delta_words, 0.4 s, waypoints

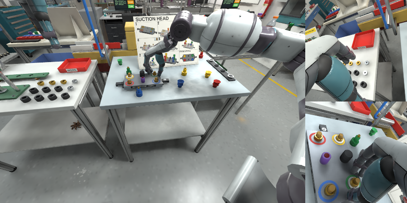R 9 323 560, 2 100 -1, -83 2 56, 39, tips 21 27 153, 34 85 155, 9 87 155. L -332 110 409, 0 100 0, 62 0 -78, 119, tips 22 14 152, 30 -130 154, 6 -130 154. Base. Camera 375, 0 71 71, 100 0 0

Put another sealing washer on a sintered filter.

R up 10 tipaway 0 open 3t500500500i500504500m500503500 L right 0 B500500500
